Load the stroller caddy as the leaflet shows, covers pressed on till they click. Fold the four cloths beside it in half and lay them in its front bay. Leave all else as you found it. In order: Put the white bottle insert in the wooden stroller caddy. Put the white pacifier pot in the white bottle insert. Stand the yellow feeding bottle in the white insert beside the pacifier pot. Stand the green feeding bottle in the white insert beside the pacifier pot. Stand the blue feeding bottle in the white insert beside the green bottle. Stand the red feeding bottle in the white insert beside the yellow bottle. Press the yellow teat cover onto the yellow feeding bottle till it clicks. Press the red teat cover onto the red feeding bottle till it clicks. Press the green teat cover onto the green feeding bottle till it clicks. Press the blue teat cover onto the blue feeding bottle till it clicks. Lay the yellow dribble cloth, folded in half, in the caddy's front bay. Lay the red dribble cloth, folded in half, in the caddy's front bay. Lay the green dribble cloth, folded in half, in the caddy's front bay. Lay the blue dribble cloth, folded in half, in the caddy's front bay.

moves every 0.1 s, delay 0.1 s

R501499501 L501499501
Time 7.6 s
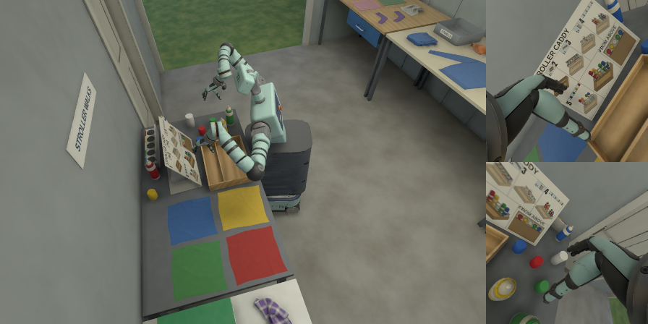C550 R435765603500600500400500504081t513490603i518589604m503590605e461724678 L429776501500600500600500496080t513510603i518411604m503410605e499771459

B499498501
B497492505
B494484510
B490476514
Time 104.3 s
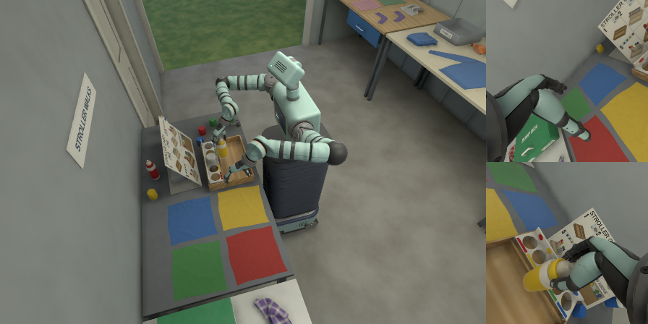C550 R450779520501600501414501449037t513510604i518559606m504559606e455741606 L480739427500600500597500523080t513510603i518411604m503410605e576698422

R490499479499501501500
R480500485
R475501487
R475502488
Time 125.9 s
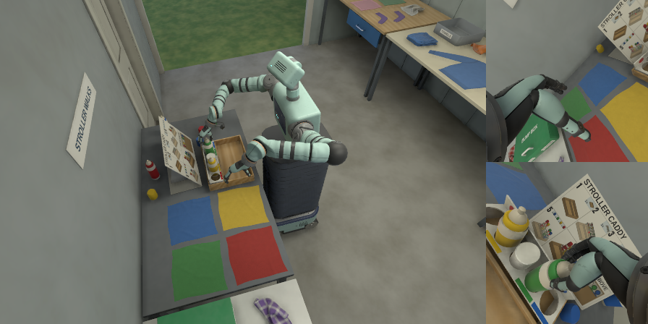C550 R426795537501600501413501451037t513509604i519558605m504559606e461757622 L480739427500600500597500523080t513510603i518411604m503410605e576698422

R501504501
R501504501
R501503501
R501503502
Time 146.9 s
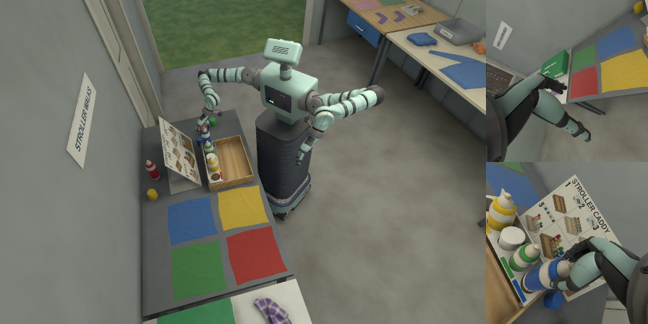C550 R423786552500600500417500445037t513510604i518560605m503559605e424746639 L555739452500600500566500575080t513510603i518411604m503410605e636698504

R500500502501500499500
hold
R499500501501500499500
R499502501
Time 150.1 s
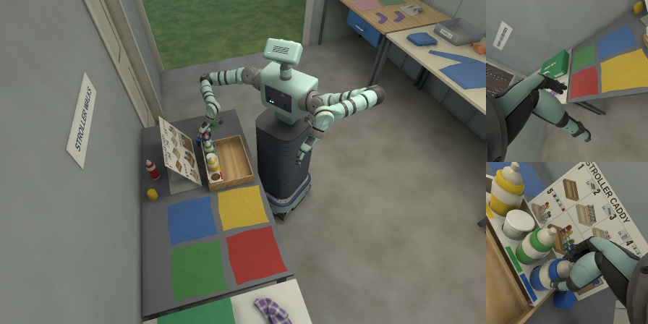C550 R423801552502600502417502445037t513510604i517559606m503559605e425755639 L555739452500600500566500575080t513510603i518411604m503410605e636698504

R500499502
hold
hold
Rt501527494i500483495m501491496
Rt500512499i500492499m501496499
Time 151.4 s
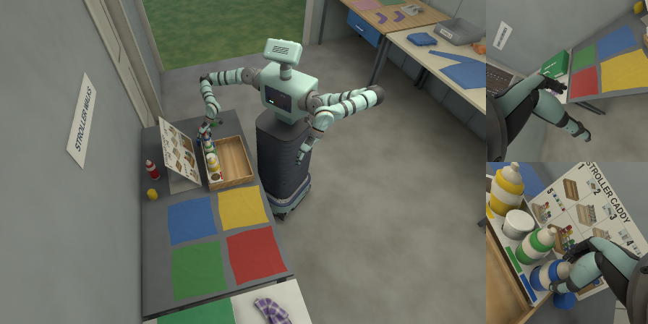C550 R423802552502600502417502445053t513502604i517569606m503568605e425755639 L555739452500600500566500575080t513510603i518411604m503410605e636698504

Rt500495500
Rt500501500i501505500
hold
hold
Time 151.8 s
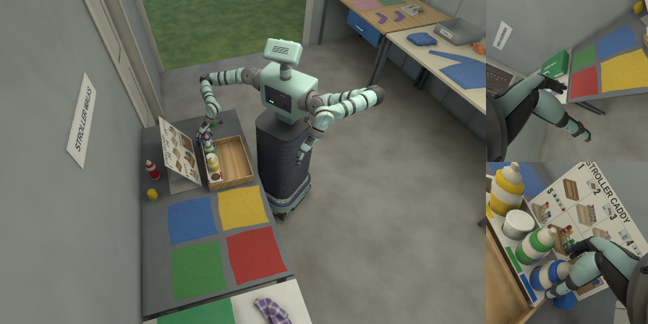C550 R423802552502600502417502445072t513497604i518582606m503582605e425755639 L555739452500600500566500575080t513510603i518411604m503410605e636698504

hold
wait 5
R500484502
R501468502
R501463502
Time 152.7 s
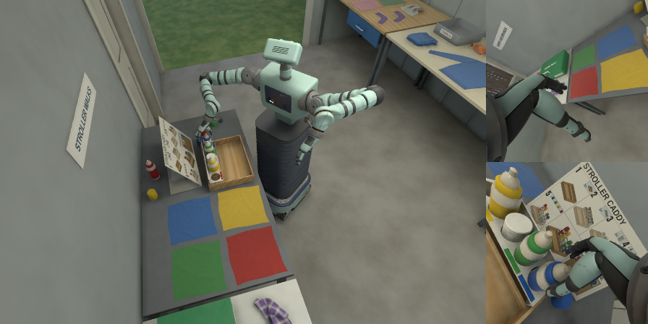C550 R423795553501600502417502444072t513497604i518582606m503582605e424751639 L555739452500600500566500575080t513510603i518411604m503410605e636698504

R499464504500501500500
R491471516500505500500
R482478530500509501500
R477481536499511501500
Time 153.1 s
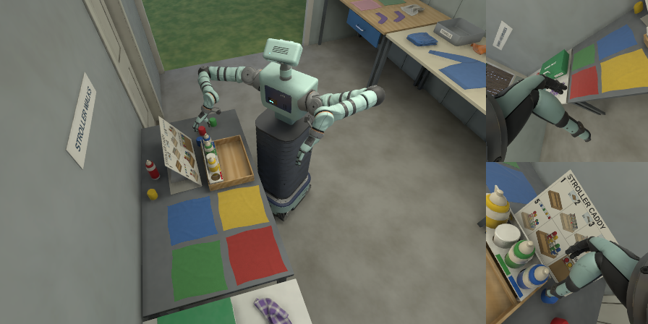C550 R419782559501600501413501451072t513497604i518582606m503582605e425739645 L555739452500600500566500575080t513510603i518411604m503410605e636698504

R477481536499511500500
R477481536500511500500
R477482536500511501500
R476485535500513501500
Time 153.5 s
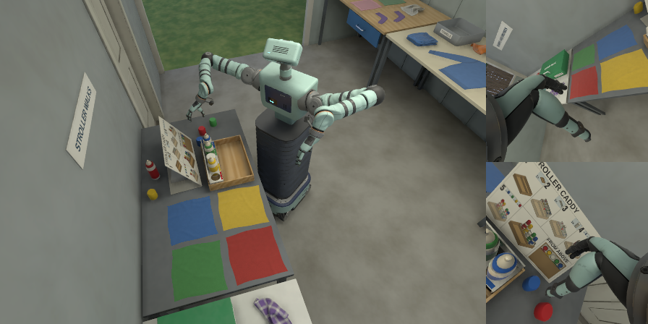C550 R411774573500600500407500464072t513497604i518582606m503582605e431728655 L555739452500600500566500575080t513510603i518411604m503410605e636698504

R474489535500516500500
R473491535500517500500
R473490535500517500500
R473490535501517500500
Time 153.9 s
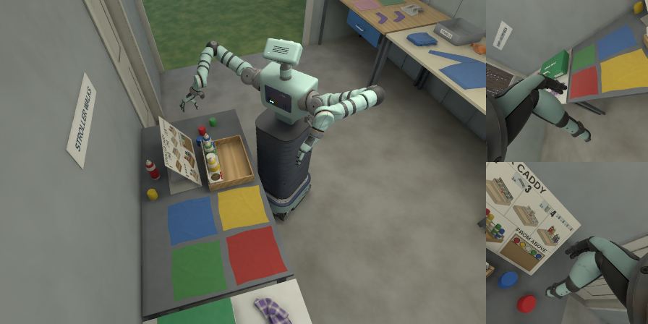C550 R398769590500600500400500491072t513497604i518582606m503582605e442711664 L555739452500600500566500575080t513510603i518411604m503410605e636698504

R474491535501517500500
R474491535500517501500
R474491535500517501500
R473491535501517500500
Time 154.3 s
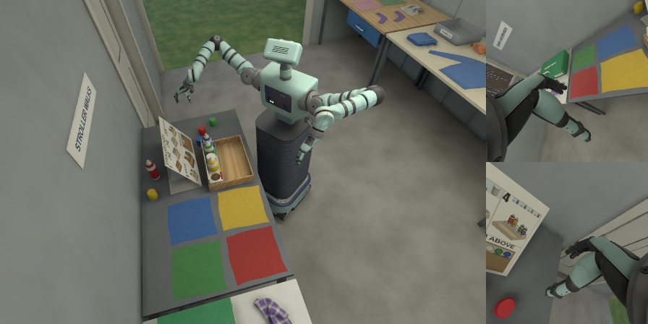C550 R386764605500600500402500517072t513497604i518582606m503582605e447705666 L555739452500600500566500575080t513510603i518411604m503410605e636698504

R473491535501517500500
R474491535500516500500
R476492536500516500500
R486494540501516500500
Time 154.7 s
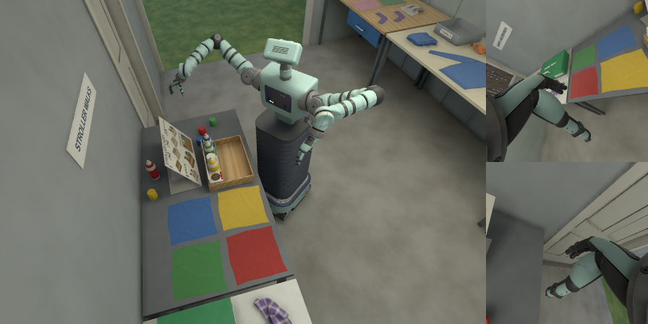C550 R375760621501600499409501542072t513497604i518582606m503582605e447704666 L555739452500600500566500575080t513510603i518411604m503410605e636698504

R497497544502515500500
R502498546502515499500
R502497546502515499500e511490503
R501497545502515499500e510493503
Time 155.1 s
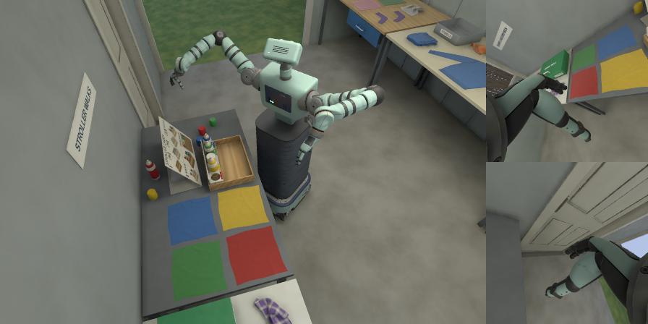C550 R375759640502600501421501562072t513497604i518582606m503582605e454698667 L555739452500600500566500575080t513510603i518411604m503410605e636698504

R501498546502515499500e508493501
R501499546502514499500
R502498546501515498500
R502498546501515498500
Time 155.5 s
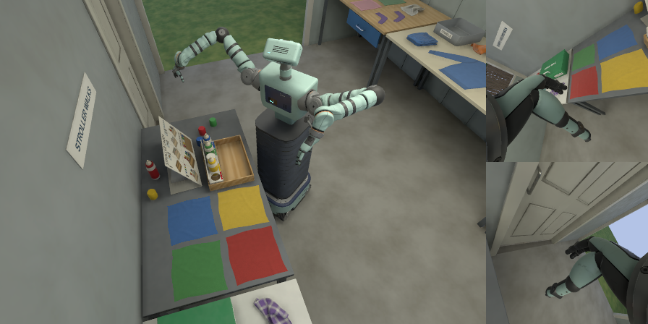C550 R376758658504600502435501576072t513497604i518582606m503582605e457696667 L555739452500600500566500575080t513510603i518411604m503410605e636698504

R502498545502514499500
R501498546502515499500
R501498546502515499500
R502498546502514499500
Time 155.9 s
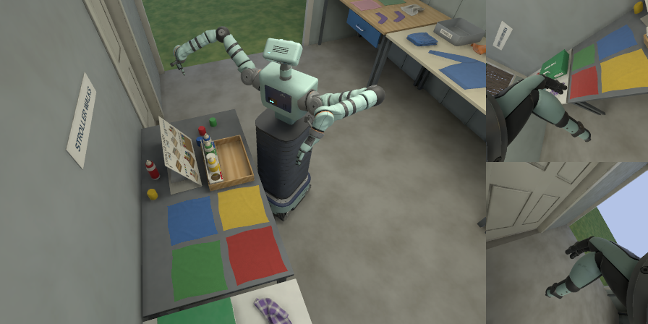C550 R378757680507600503457501590072t513497604i518582606m503582605e457695667 L555739452500600500566500575080t513510603i518411604m503410605e636698504

R502498542501513499500
R501499526501508499500
hold
R500501502501501500500
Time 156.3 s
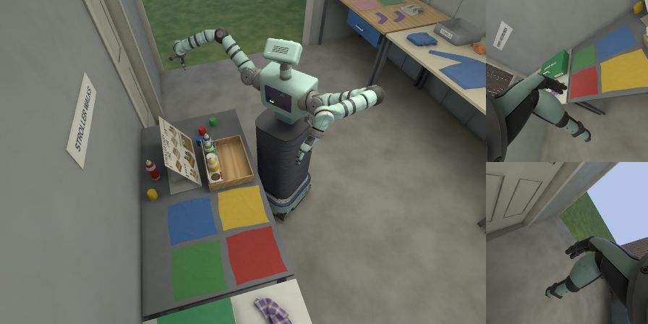C550 R379756691509600503469500595072t513497604i518582606m503582605e456696667 L555739452500600500566500575080t513510603i518411604m503410605e636698504

hold
hold
hold
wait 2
R500501502
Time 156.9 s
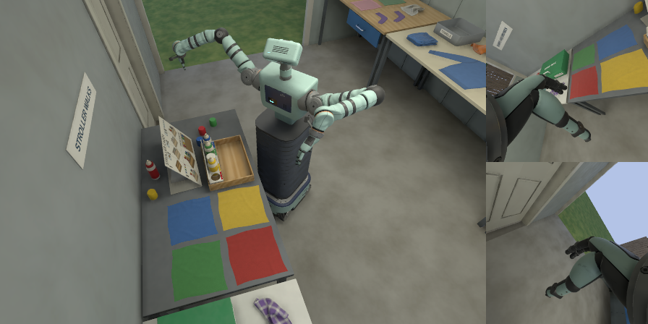C550 R379757692508600503469500595072t513497604i518582606m503582605e456697667 L555739452500600500566500575080t513510603i518411604m503410605e636698504

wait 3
B501500505
B502500515
B503500525
B504501534
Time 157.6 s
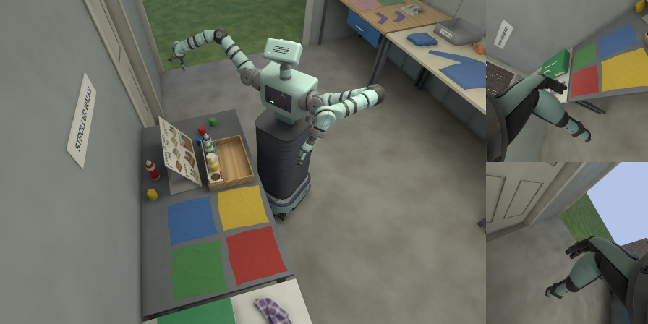C550 R375757686508600503466500594072t513497604i518582606m503582605e452697662 L559739452500600500563500577080t513510603i518411604m503410605e639698507

B505501544
R500500501 B506501553
B508501559
B508501565
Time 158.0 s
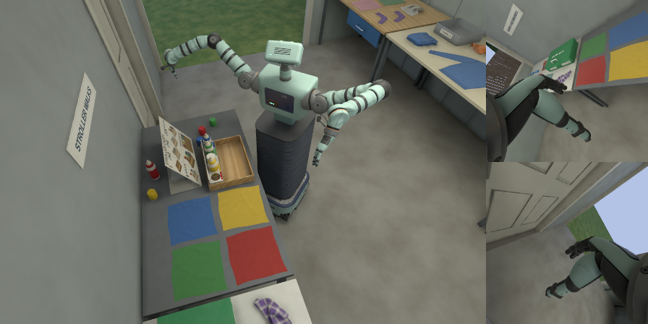C550 R362757657508600505453500588072t513497604i518582606m503582605e441697643 L578739452500600500551500586080t513510603i518411604m503410605e650698519

B508502571
B509502575
B510502577
B510502577
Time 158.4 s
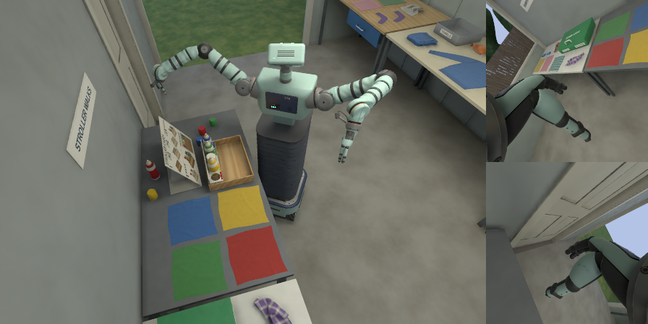C550 R351757616507600506437500578072t513497604i518582606m503582605e432697621 L603739457500600500534500594080t513510603i518411604m503410605e660698535

B510501577
B509501575
B508502572
B508502567
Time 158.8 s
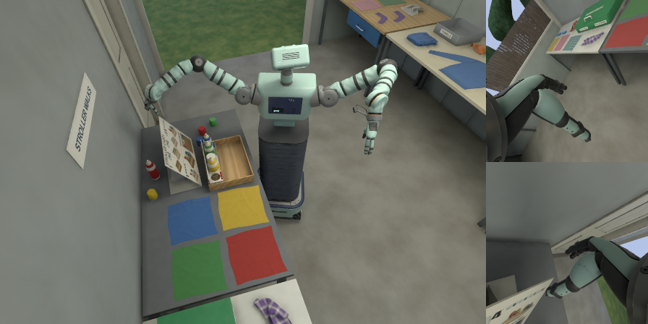C550 R350757558505600508419500558072t513497604i518582606m503582605e427696581 L634739471500600500508500600080t513510603i518411604m503410605e669698565

B508501560
B507501553
B506501546
B504501537
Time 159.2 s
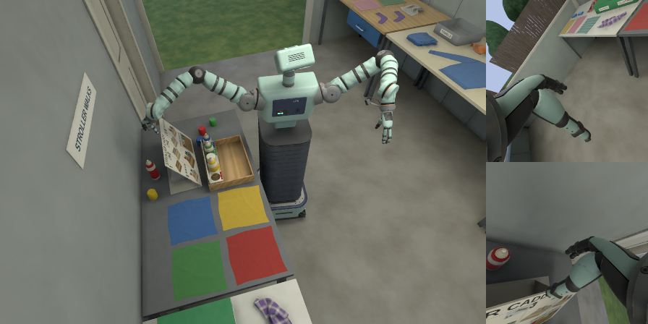C550 R358757520504600509410500543072t513497604i518582606m503582605e429696557 L653739485500600500490500599080t513510603i518411604m503410605e671698582

B503501527
B502500516
B501499506
B502491501
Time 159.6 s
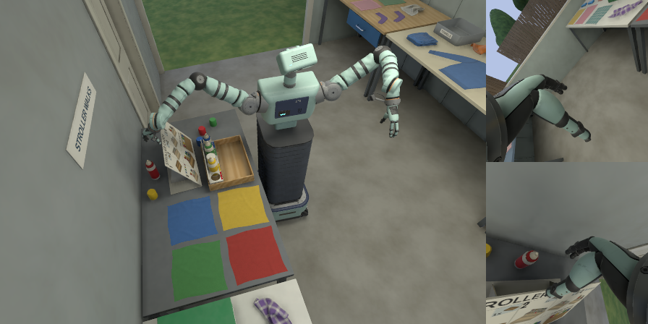C550 R363757506503600509407500536072t513497604i518582606m503582605e431696550 L660739492500600500483500599080t513510603i518411604m503410605e671698588

B505477500
B507468499
B507470499
B504480500
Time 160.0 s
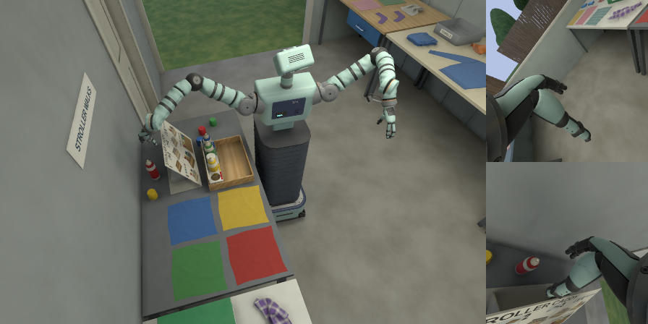C550 R356756502502600508407499536072t513497604i518582606m503582605e423696546 L653739489500600500483500598080t513510603i518411604m503410605e663698585

hold
hold
hold
hold
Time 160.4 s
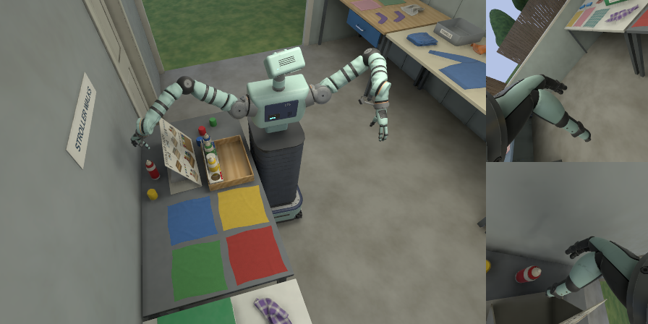C550 R351756500503600508407499536072t513497604i518582606m503582605e418696545 L648739487500600500482500598080t513510603i518411604m503410605e658698583

hold
hold
hold
hold
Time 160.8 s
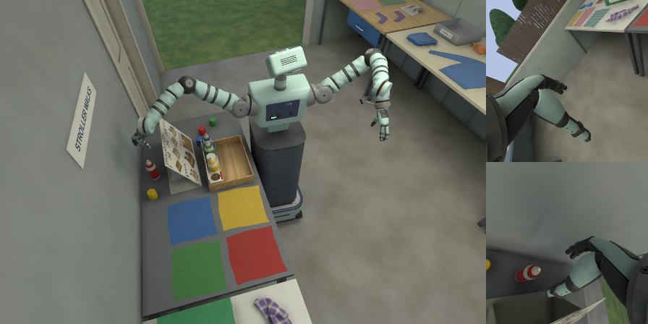C550 R349757499503600509407500536072t513497604i518582606m503582605e418696545 L646738486500600500483500598080t513510603i518411604m503410605e658698583

hold
hold
hold
hold
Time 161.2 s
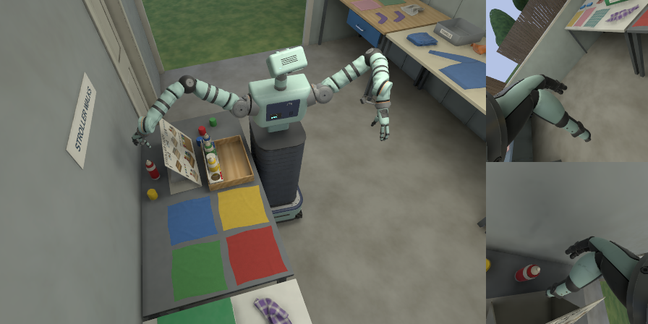C550 R350757500503600508407500536072t513497604i518582606m503582605e418696545 L647739487500600500483500598080t513510603i518411604m503410605e658698583

hold
hold
hold
R495507507500506500500
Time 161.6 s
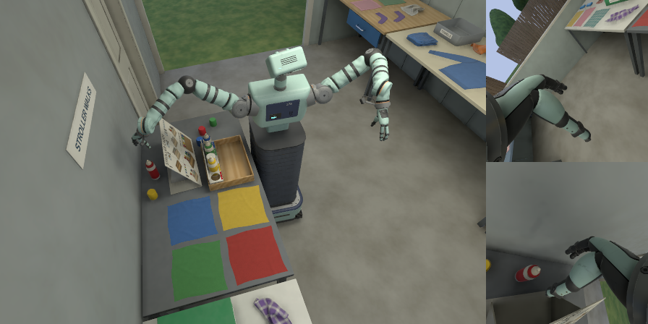C550 R350757500503600509407500536072t513497604i518582606m503582605e418696545 L647739487500600500483500598080t513510603i518411604m503410605e658698583

R489516512500513500500
R487520514500515500500
R487519514499515500500
R488518514500515500500
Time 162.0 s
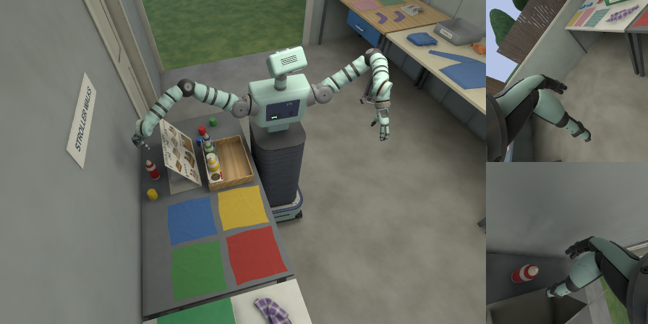C550 R346764504505600507415500553072t513497604i518582606m503582605e415702540 L647739486500600500483500598080t513510603i518411604m503410605e658698583

R489518514500514501500
R492520510500510501500
R496521504500506500500
R498522502500504500500
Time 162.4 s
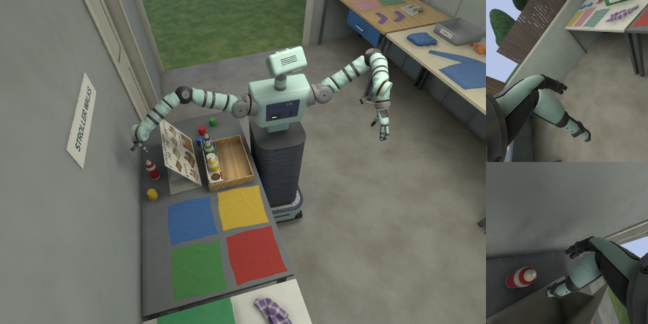C550 R342773509506600506426500567072t513497604i518582606m503582605e412709537 L647739487500600500483500598080t513510603i518411604m503410605e658698583

R498522503500503501500
R498521503500503501500
R498521503500504500500
R499522503500504500500
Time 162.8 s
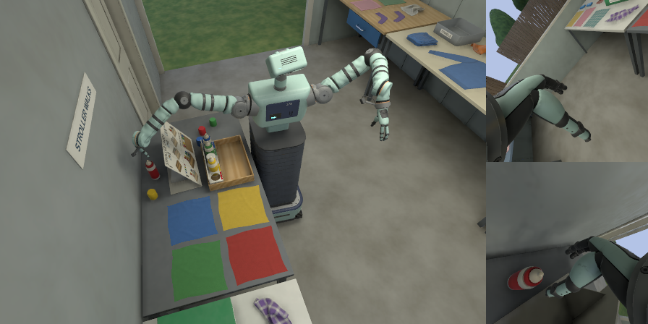C550 R340783509506600506430500571072t513497604i518582606m503582605e410715534 L647739487500600500483500598080t513510603i518411604m503410605e658698583

R499521502500504500500
R499512502
hold
hold
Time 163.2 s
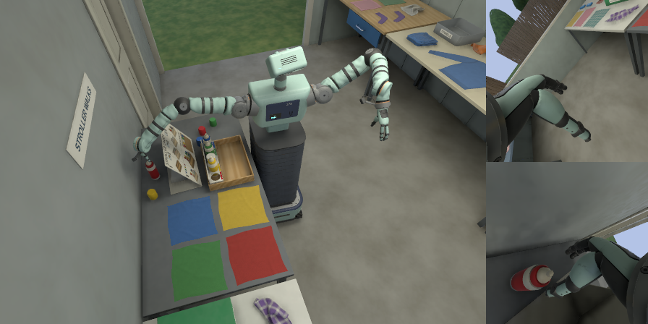C550 R340791509507600506433500574072t513497604i518582606m503582605e408720533 L647739486500600500483500598080t513510603i518411604m503410605e658698583

hold
hold
hold
R502498501
R502497501
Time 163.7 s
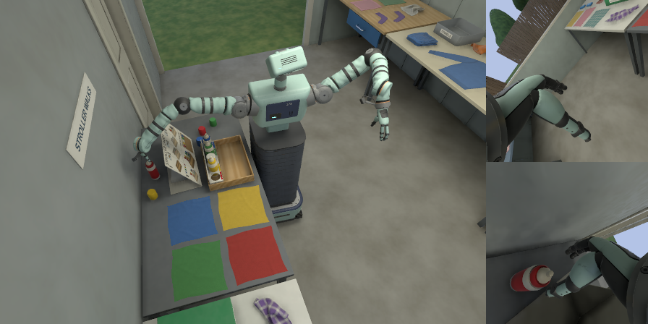C550 R340791509507600506433500574072t513497604i518582606m503582605e409719533 L647739487500600500483500598080t513510603i518411604m503410605e658698583

hold
hold
hold
R500506502
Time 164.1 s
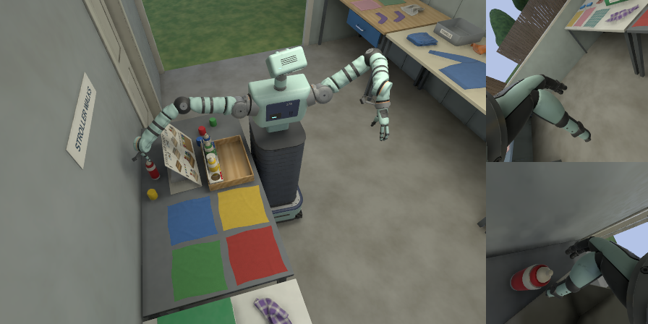C550 R340790509507600506433500574072t513497604i518582606m503582605e409719533 L647739487500600500483500598080t513510603i518411604m503410605e658698583

R500513502
R500515501
R500515501
R500515502
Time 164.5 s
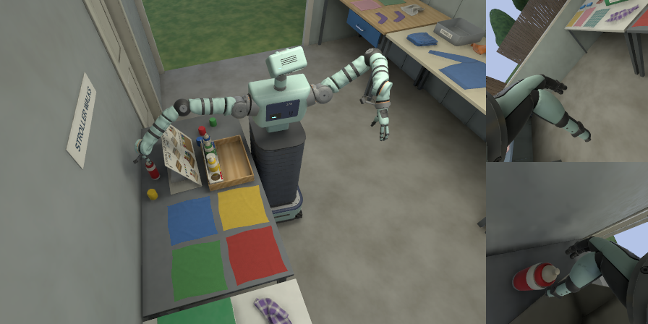C550 R340796509507600506433500574072t513497604i518582606m503582605e408722532 L647739487500600500483500598080t513510603i518411604m503410605e658698583

R500514502499500501500
R500515501
R500514501
R500508501
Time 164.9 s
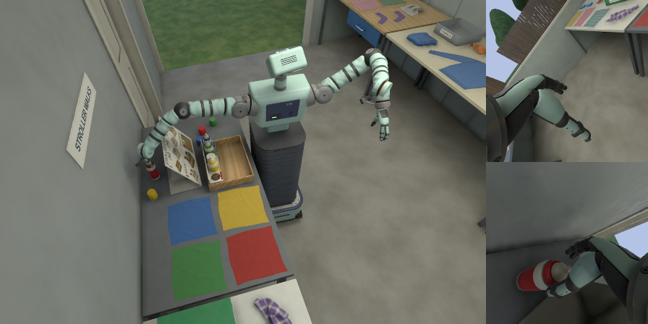C550 R340804509506600505433500574072t513497604i518582606m503582605e407727531 L647739487500600500483500598080t513510603i518411604m503410605e658698583

hold
hold
R501498502
hold
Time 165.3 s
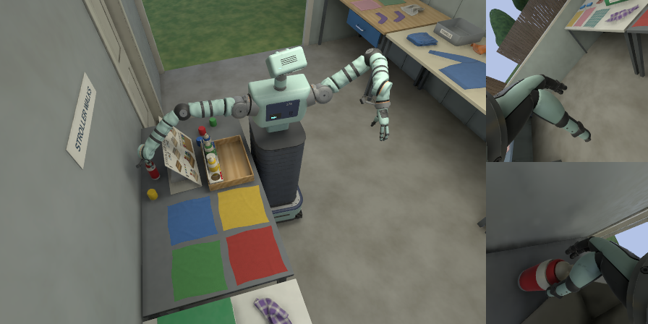C550 R340805509506600505433500574072t513497604i518582606m503582605e407728531 L647739487500600500483500598080t513510603i518411604m503410605e658698583

hold
R501499498
R502499495
R502499497501500499500
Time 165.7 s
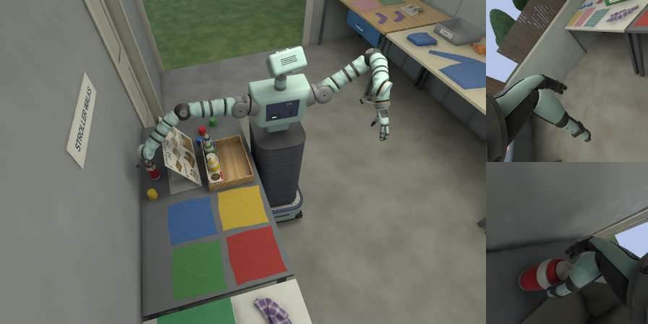C550 R340804508506600505433500574072t513497604i518582606m503582605e407728530 L647739487500600500483500598080t513510603i518411604m503410605e658698583

hold
R501499501500500500500
hold
Rt500504500i500498500m501497500
Rt500506500i500496500m501495500
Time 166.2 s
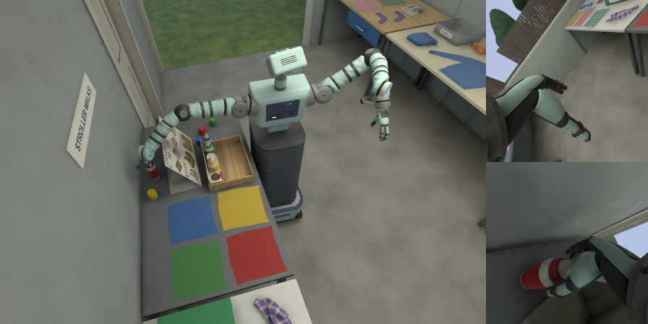C550 R340804508507600506433500574071t513498604i518581606m503581605e407729530 L647739487500600500483500598080t513510603i518411604m503410605e658698583

Rt500506500
Rt500506500i500497500m500495500
Rt500506500i500497500m500495500
Rt500506500i500497500m500495500
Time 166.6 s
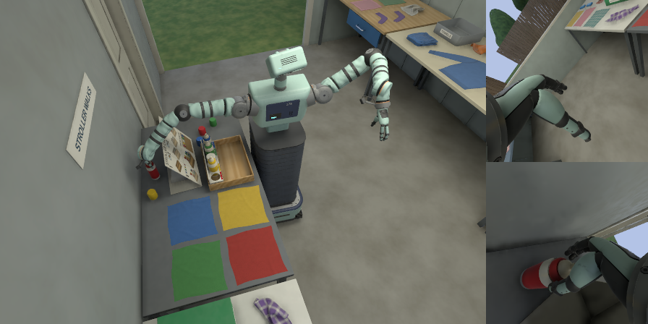C550 R340804508507600506433500574058t513505604i518577606m504575605e407729530 L647739487500600500483500598080t513510603i518411604m503410605e658698583

Rt500505500i500497500m500495500
Rt500505500i500497500m500495500
Rt500505500i500497500m500495500
Rt499500500i500496500m500495500
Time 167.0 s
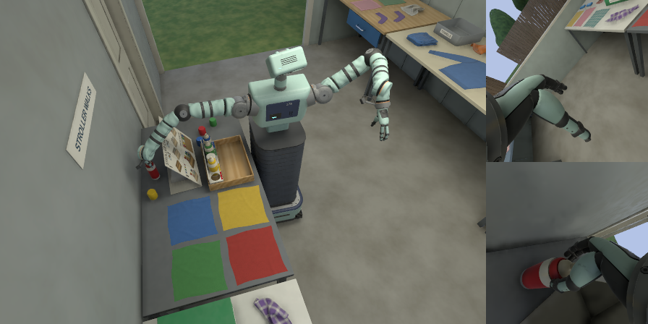C550 R340804508507600506433500574049t513510604i518573606m504570605e407729530 L647739487500600500483500598080t513510603i518411604m503410605e658698583

Rm500495500
Rt500498500i500496500m500495500
Ri500496500m500495500
Ri500496500m500495500
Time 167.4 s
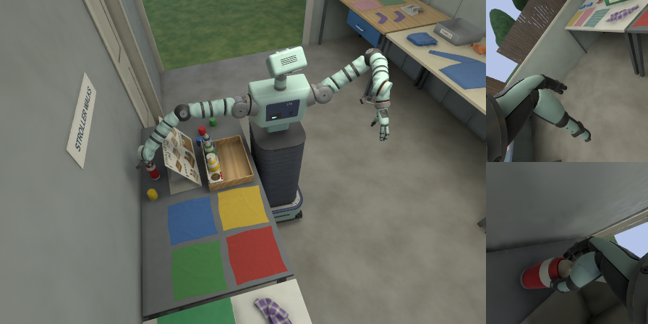C550 R340804508507600506433500574044t513509604i518568606m504563605e407729530 L647739487500600500483500598080t513510603i518411604m503410605e658698583

Ri500495500m500495500
Ri500495500m499500500
Ri500494499
Ri500494499
Ri500494500
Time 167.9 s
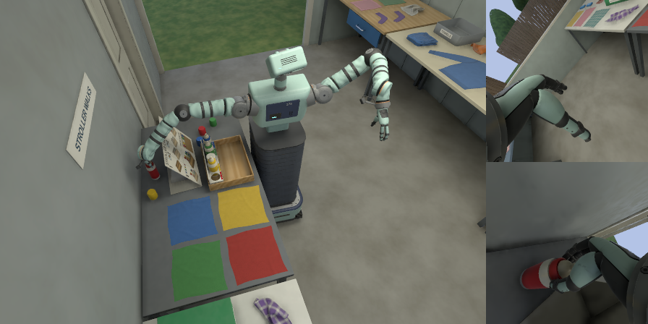C550 R340804508507600506433500574041t513508604i518562605m503562606e407729530 L647739487500600500483500598080t513510603i518411604m503410605e658698583

Rt500511500i500495500m501496499
Rt501520498i500491498m501493498
Rt502528495i499486496m501491497
Ri499484495m500491497
